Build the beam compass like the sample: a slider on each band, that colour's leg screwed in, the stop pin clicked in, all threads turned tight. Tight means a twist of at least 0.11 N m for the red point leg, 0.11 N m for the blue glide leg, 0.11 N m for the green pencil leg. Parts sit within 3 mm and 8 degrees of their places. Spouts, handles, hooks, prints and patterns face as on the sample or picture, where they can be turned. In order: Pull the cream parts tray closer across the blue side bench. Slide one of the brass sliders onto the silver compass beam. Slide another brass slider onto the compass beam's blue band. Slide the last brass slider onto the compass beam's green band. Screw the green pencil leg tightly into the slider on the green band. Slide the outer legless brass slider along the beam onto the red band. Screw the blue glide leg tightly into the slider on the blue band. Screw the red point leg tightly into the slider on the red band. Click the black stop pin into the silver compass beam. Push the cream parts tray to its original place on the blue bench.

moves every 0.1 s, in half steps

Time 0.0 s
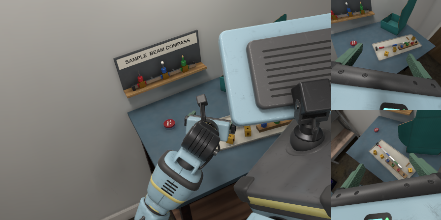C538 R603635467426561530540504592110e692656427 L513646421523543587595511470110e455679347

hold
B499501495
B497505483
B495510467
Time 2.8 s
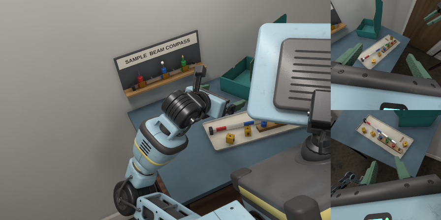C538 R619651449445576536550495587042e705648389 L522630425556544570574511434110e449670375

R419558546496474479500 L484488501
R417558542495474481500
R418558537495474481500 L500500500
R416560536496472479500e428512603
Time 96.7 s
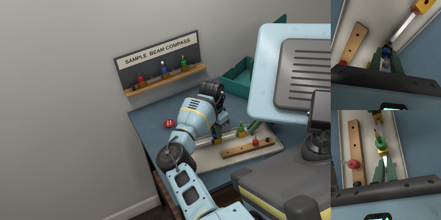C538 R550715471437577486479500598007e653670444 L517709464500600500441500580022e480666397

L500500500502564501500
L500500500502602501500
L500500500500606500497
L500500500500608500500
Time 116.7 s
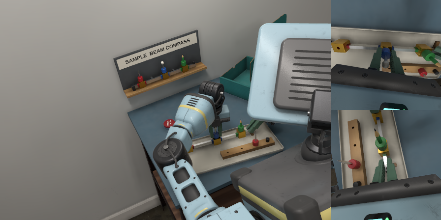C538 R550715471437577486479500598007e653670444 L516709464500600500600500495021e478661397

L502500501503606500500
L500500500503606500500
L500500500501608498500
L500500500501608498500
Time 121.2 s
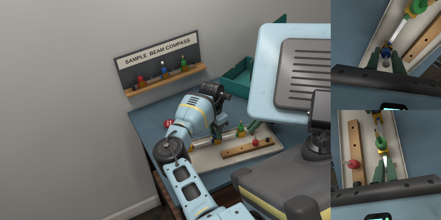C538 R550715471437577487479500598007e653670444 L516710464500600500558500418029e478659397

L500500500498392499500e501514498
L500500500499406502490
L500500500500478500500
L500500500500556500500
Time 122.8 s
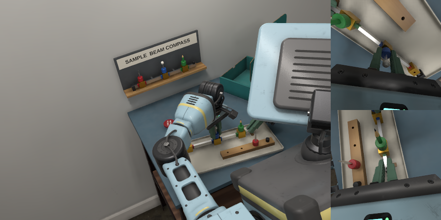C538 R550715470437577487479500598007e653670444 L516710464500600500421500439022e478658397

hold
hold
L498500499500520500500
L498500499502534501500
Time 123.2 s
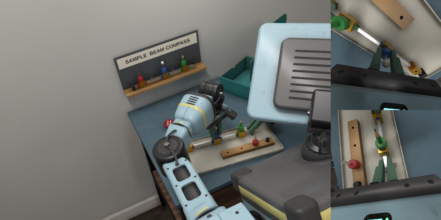C538 R550715470437577487479500598007e653670444 L516710464500600500417500444022e478658397

L500500500502526501500
L501500498500512500500
hold
hold
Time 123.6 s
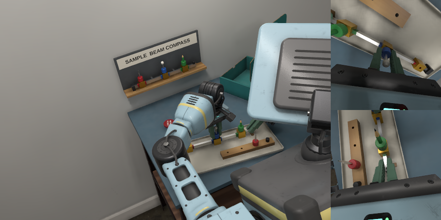C538 R550715470437577487479500598007e653670444 L516710464500600500412500453021e478658397

L498500499500502500514
hold
L500500500
hold
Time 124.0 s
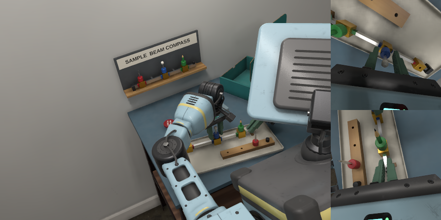C538 R550715471437577486479500598007e653670444 L516710464500600500411500454035e477658397

L504500498500498500504
L506496492500494500500
L513492487498486499500
L523488480498478499500
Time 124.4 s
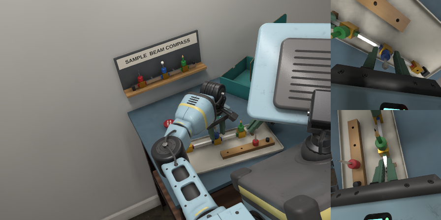C538 R550715471437577486479500598007e653670444 L518708462500600500415500447039e477658396

L534488476500472500500
L538486474500468500500
L541486476499466502500
L544488479497466500500
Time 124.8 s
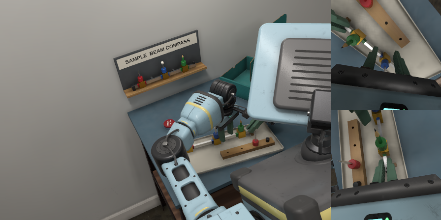C538 R550715471437577486479500598007e653670444 L527706457500600500430500428039e477657397

L548490481498466499500
L546488483500466500500
L548488484500466500500
L548488487498466499500
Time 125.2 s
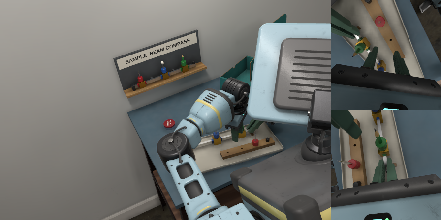C538 R550715471437577486479500598007e653670444 L537703453500600500451500413039e481656398

L549490490498466499500
L546488493500466500500
L546488496500466500500
L544488499500468500500
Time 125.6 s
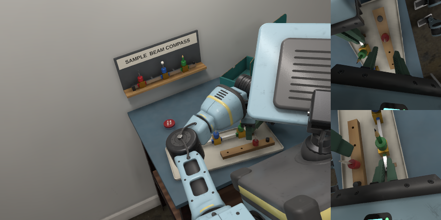C538 R550715471437577486479500598007e653670444 L547701451500600500475500403039e488655400

L536488500500474500500
L523490500500484500500
L513496500500492500500
hold
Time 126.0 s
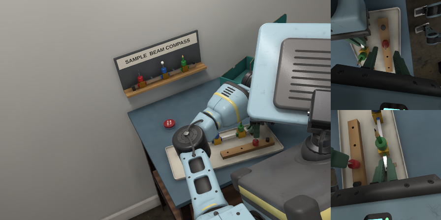C538 R550715471437577486479500598007e653670444 L552699451500600500486500401039e493654401

hold
hold
L500508500
L499520502
L499540502
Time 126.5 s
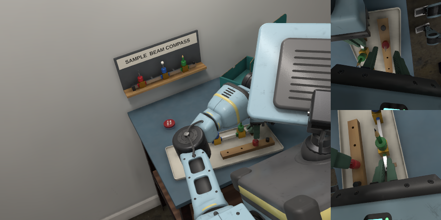C538 R550715471437577486479500598007e653670444 L552701451500600500486500401039e493655401

L499554502
L500554500
L497546500
L500532500
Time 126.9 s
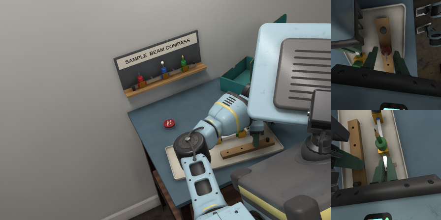C538 R550715471437577486479500598007e653670444 L552712452500600500486500401039e493661401

L500516500
L500506500
hold
hold
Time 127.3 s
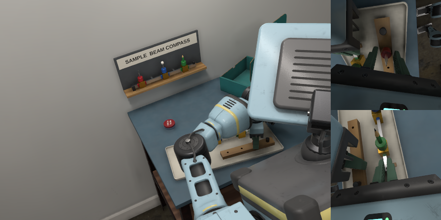C538 R550715471437577486479500598007e653670444 L552714452500600500486500401039e493662401

L500500500500498500461
hold
hold
hold
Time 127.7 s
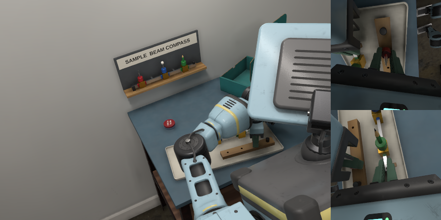C538 R550715471437577486479500598007e653670444 L552714452500600500487500401020e493662401

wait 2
L500492500
L500484500
L497474500
L490468500500496500500
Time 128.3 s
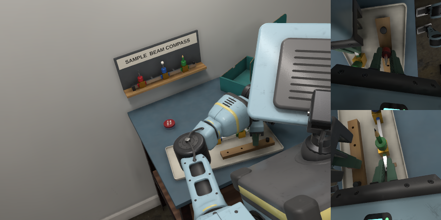C538 R550715471437577486479500598007e653670444 L551711452500600500487500401020e493660401

L470470500500488500500
L450478499500478500500
L430488499498470499500
L420494499497466500500
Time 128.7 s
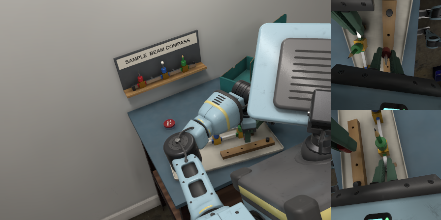C538 R550715471437577486479500598007e653670444 L541706452500600500502500400020e484658399

L417496499499466502500
L416494501500464500500
L416494503500464500500
L416496503500464500500
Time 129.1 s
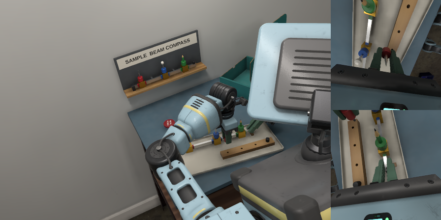C538 R550715471437577486479500598007e653670444 L523705452500600500529500404020e471658394

L416494503500464500500
L417494506500464500500
L417494509499464502500
L420492511499466502500
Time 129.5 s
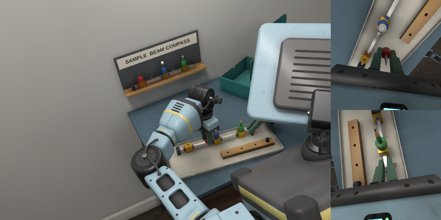C538 R550715471437577486479500598007e653670444 L505704453500600500554500416020e462658389

L422490516500466500500
L428492518500468500500
L448494515500478500500
L467496510500486500500
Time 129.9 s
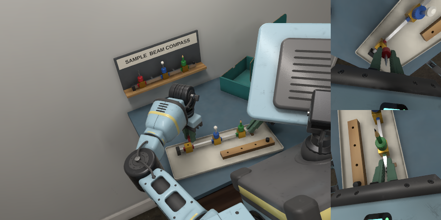C538 R550715471437577486479500598007e653670444 L490702457501600500571499430020e458657386

L486498505
L496498502502498501500
hold
hold
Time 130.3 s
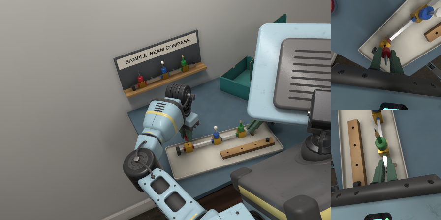C538 R550715471437577486479500598007e653670444 L488702457500600501573500432020e458656386

L500504500
L499506502
L496512502
L498516503
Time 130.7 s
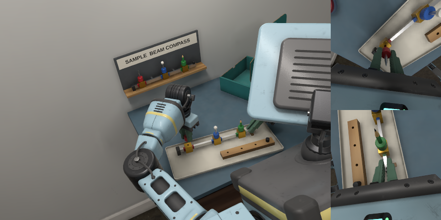C538 R550715471437577486479500598007e653670444 L487703457500600500573500432020e458657386

L499518502
L500516500
L500516500
L500514500498500499500
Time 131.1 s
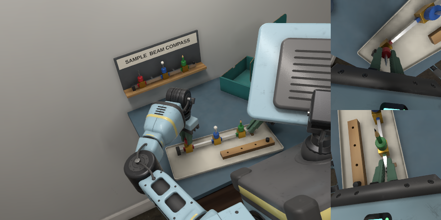C538 R550715471437577486479500598007e653670444 L487707458500600501573500432020e458659386

L500512500
L500510500
L500508500
L500506500
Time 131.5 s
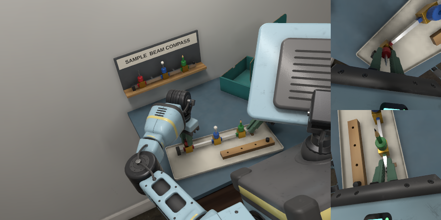C538 R550715471437577487479500598007e653670444 L487709458500600500573500432020e458660386

hold
hold
L500506500500546500500
L500506500502592501500
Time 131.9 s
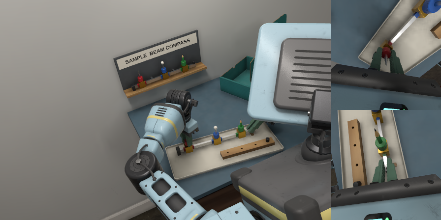C538 R550715471437577487479500598007e653670444 L487709458500600500556500417020e458660386

L499506502502608501500
L499506502500612500500
L499506502502612501500
L499506502502610501500
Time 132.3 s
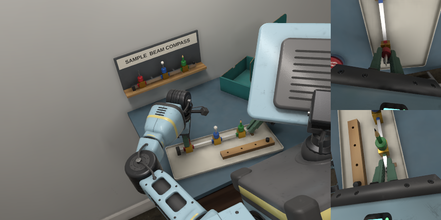C538 R550715471437577487479500598007e653670444 L487709458500600500477500403020e458659386

L499506502502610501500
L499506502502612501500
L500506503502612501500
L500506503502612501500
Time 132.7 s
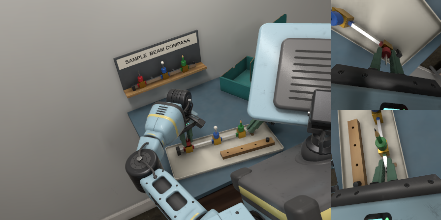C538 R550715470437577487479500598007e653670444 L487709458499600499413499451020e459658386

L500506500503610500500
L500506500503604500500
L500506500503566500500
hold
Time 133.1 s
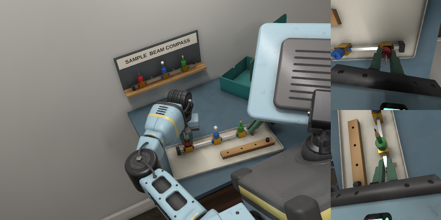C538 R550715471437577487479500598007e653670444 L487709458499600500400499508020e459657386

hold
hold
L499506502498456499510
L499506502498412499509
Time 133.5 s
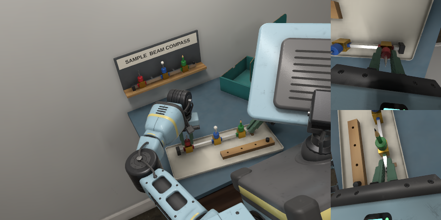C538 R550715471437577487479500598007e653670444 L487709458499600499401499487030e459658386

L500506500500394500500
L500500500500392500500
L500498500500390500500
L500500500498392499500
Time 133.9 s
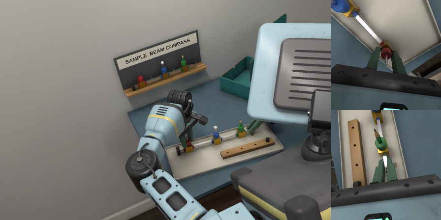C538 R550715471437577486479500598007e653670444 L487709458499600500442499419029e459659386

L500500500498394499500
L500500500500394500500
L500500500500394500500
L498500499498392499500
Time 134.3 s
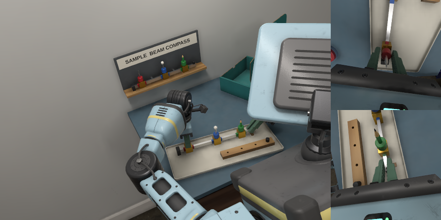C538 R550715471437577486479500598007e653670444 L487709458500600500518500402029e459660386

L500498500498392499500
L500498500500392500500
L500500500500392500500
L498502499498392499500
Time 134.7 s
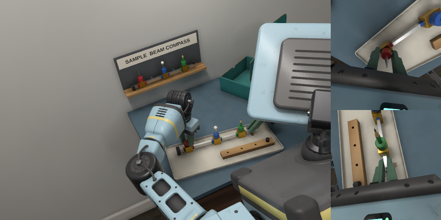C538 R550715471437577486479500598007e653670444 L487709458500600500584500446029e459661386

L501500498498394499500
L500500500497392500500
L500500500497392500500
L500500500498392499500
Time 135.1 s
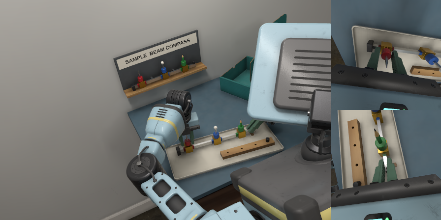C538 R550715471437577486479500598007e653670444 L487709458500600500597500523029e459662386

L500498500500394500500
L500500500500394500500
L500500500498392499500
L500500500497392500500
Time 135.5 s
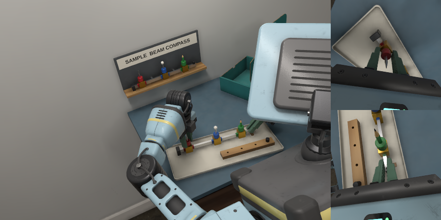C538 R550715471437577486479500598007e653670444 L487709458500600500550499586029e459663386

L500500500497392500500
L500500500498394499500
L500500500498392499500
L500500500500394500500
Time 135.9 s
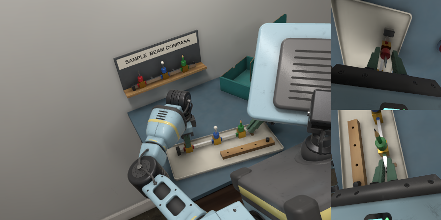C538 R550715471437577486479500598007e653670444 L487709458500600500472500596029e460665386

L501500498499394502500
L501500498498408499490
L500500500500482500500
L500500500500562500500
